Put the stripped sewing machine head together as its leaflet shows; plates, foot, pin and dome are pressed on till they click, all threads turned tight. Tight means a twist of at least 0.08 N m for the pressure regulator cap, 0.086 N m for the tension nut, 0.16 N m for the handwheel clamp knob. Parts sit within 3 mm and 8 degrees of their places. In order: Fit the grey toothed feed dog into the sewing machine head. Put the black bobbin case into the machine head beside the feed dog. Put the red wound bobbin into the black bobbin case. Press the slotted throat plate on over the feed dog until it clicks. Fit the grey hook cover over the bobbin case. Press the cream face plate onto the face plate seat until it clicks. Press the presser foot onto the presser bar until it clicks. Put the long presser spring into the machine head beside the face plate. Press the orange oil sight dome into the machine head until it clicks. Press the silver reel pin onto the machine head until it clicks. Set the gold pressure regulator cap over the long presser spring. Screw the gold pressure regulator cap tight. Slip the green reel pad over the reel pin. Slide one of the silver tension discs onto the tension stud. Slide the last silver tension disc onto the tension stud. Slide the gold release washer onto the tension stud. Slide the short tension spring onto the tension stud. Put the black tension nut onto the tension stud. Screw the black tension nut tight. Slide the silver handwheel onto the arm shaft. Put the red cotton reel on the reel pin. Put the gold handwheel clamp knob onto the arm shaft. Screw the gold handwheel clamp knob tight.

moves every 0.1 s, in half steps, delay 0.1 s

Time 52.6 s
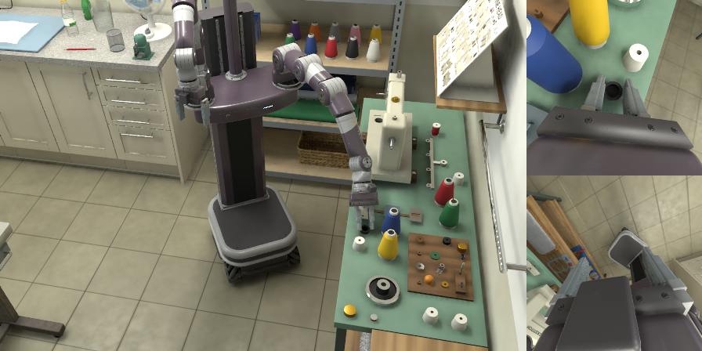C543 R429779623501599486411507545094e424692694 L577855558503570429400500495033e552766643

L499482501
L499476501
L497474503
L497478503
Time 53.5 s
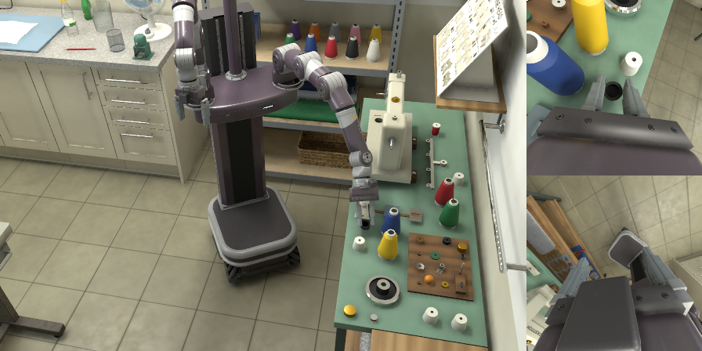C543 R429779623501599486411507545094e424692694 L577849558503570429400500495033e551761644

L494472513500504500500
L489450522499506499500
L483432531496510499500
L475418537496510499500
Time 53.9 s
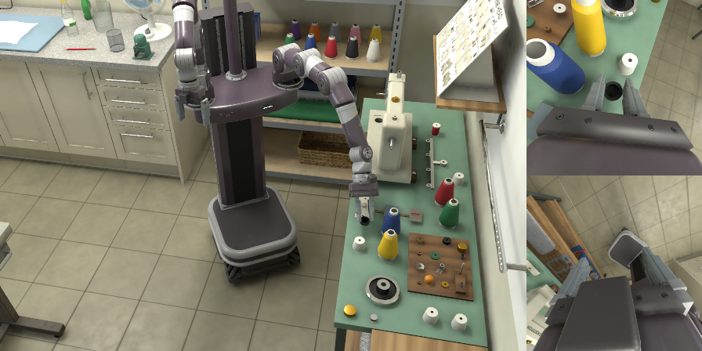C543 R429779623501599486411507545094e424692694 L575842560501569428400501499033e551750647

L471414541496508496500
L470418540497508492500
Re500500500 L472428534497506492500e480426528
L477446525498504496500
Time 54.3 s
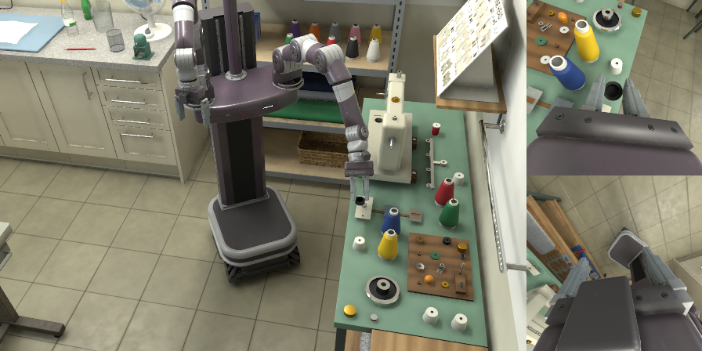C543 R429779623501599486411507545094e424692694 L570826568500567426400505504033e548736653

L484462518498502496500
L491476510
L493484507
L496490504500502500500
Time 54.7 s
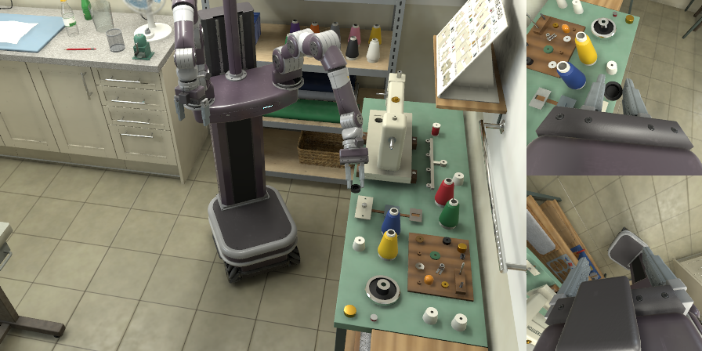C543 R429779623501599486411507545094e424692694 L567817572501566425400508506033e545726657

hold
hold
hold
B502497503
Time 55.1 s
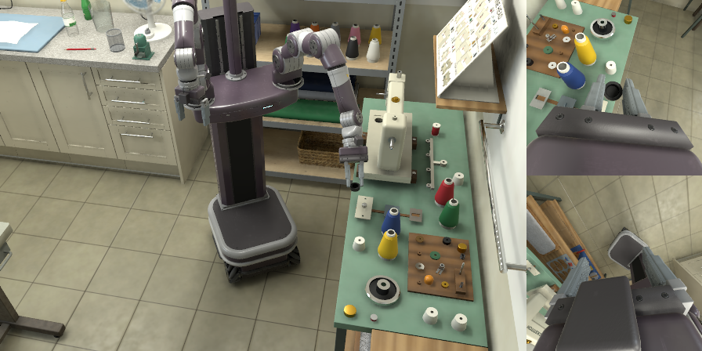C543 R429779623501599486411507545094e424692694 L567816572500566425401508507033e545726657

L499498501 B507493509
B512488516
B517483523
B521477529
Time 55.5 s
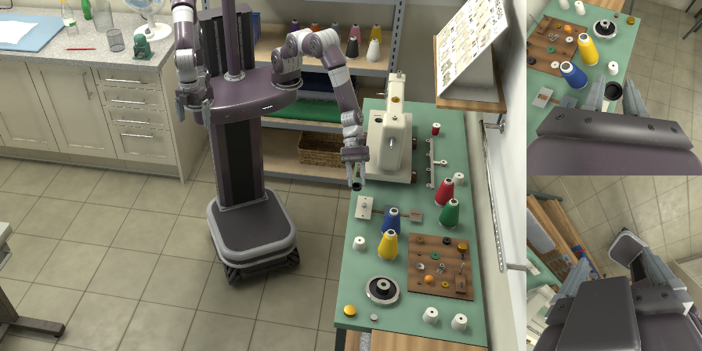C543 R429779620501599486410507543094e423692689 L569816572502566425400508504033e544726655

B525473534
B530469540
B534466546
B537463550
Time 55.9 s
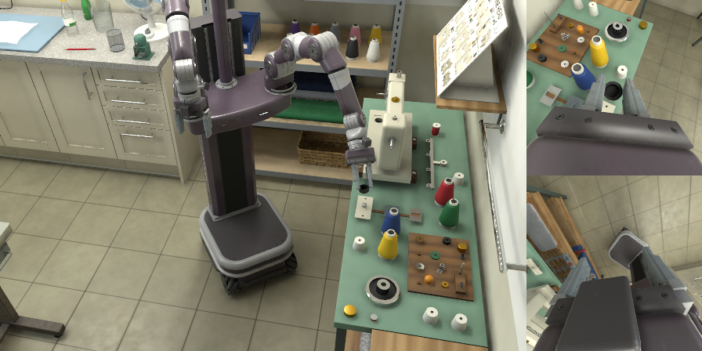C543 R432779602502599486406507533094e419692671 L575816569510566425401508494033e543726650

B541459555
B543456557
B547453562
B549452565
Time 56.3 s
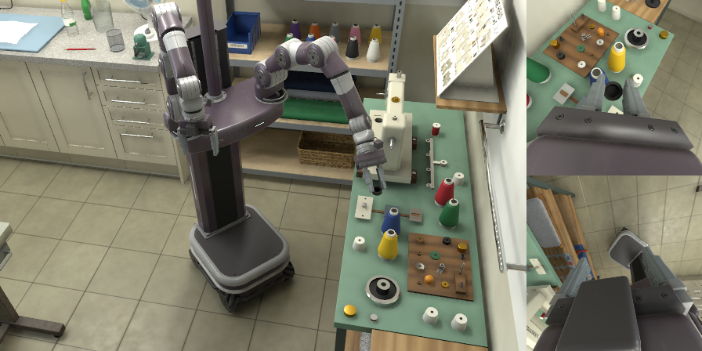C543 R441779572505599487401507515094e415692632 L588816566524566429403508475033e541726638

L500500497501500499500 B550452565
B551450567
B551450567
B551450567
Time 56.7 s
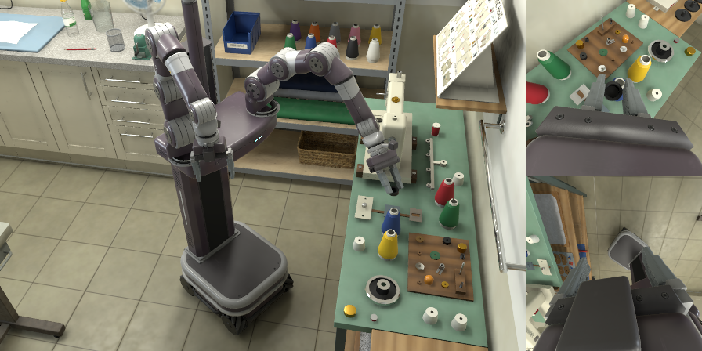C543 R455779545507599488400507498094e418692605 L601816565537566434409509459033e541726630

B551450567
B549452565
B548453564
B546455561
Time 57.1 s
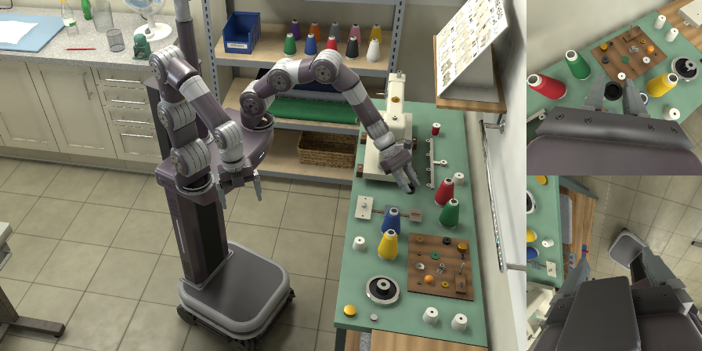C543 R477779518510599490403507477094e429692569 L616816567549566443420509441033e544726618

B543457557
B540460553
B536463549
B533466545
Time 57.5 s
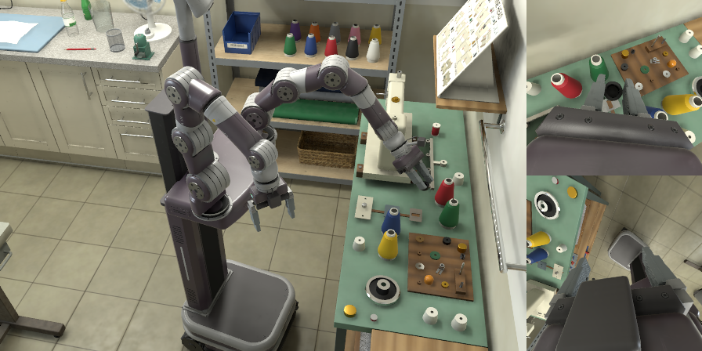C543 R503780496511599492409507459094e447692535 L629816572559566454433509426033e549726608

B529470539
B526474534
B521479528
B516483522
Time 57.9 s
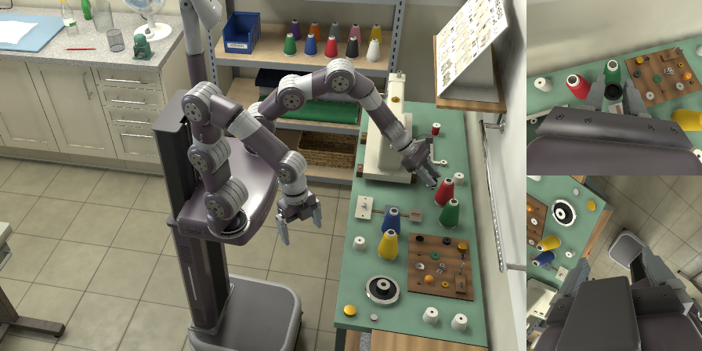C543 R520780487512599493415507449094e459692520 L637816576564566461442509419033e553726603

B510488515
B506493509
hold
hold
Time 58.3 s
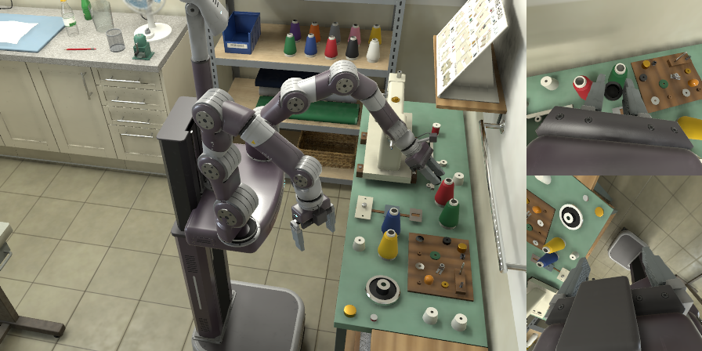C543 R525780484512599494417507445094e462692516 L639816578566566464445509417033e554726601

hold
hold
hold
hold
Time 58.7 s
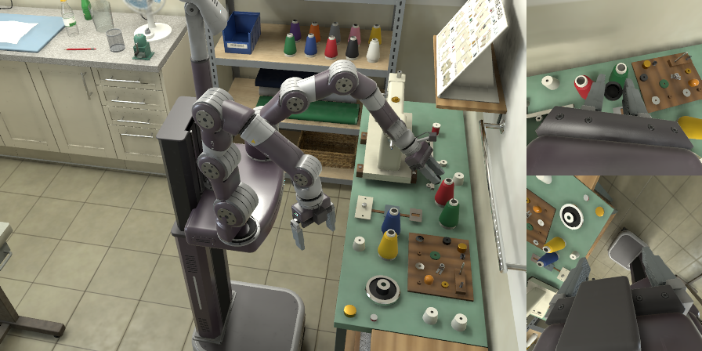C543 R526779484512599494417507445094e462692515 L639816579566566464445509417033e554726601

hold
hold
L491488508500498500500
L483476517500496500500
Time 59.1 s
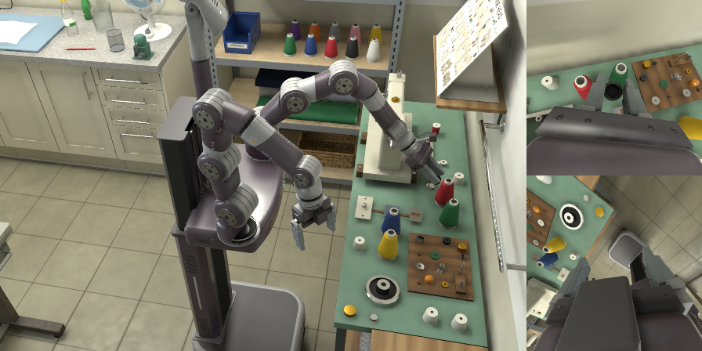C543 R526779484512599494417507445094e462692515 L638815579566566464446509416033e553725602

L471458530500492500500
L460442545503490500500
L451432553503488500500
L444428557503484500500
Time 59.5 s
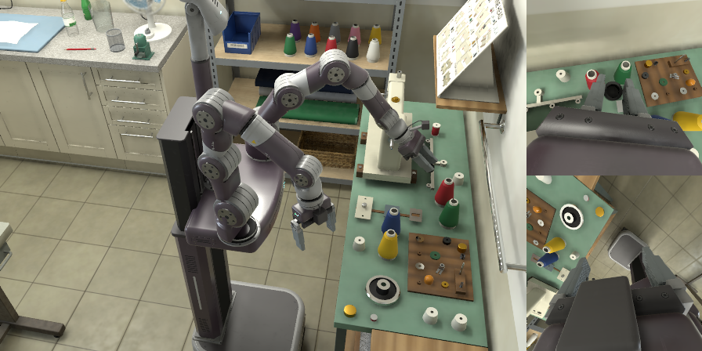C543 R526779484512599494417507445094e462692515 L631804588569566470452510413033e543714605

L443428562503482500500
L443428564501482499500
L442432566503482497500
L442438571503480497500
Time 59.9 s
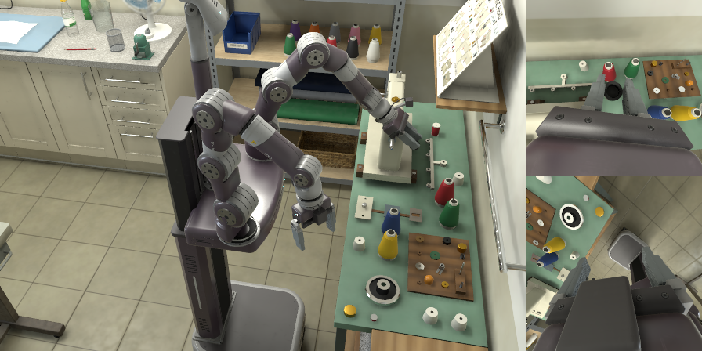C543 R526779484512599494417507445094e463692515 L618788602574565480464512407033e526702608

L442446577503478497500
L443452586503476497500
L446462594503474497500
L449474599503474497500
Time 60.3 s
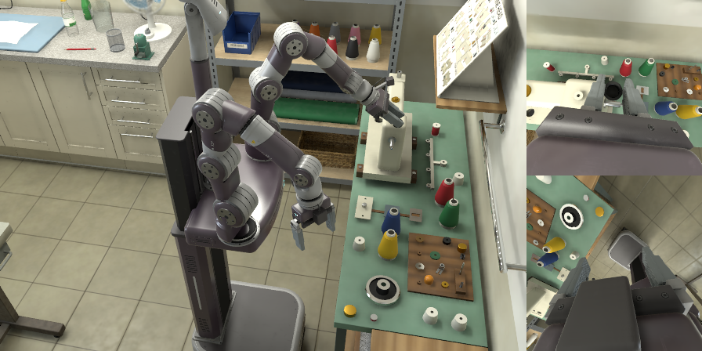C543 R525779484512599494417507445094e463692515 L606778620578563494481514403033e511696610

L457488603501474499500
L462500606500474500500
L468518608499474501500
L477534605497478503500
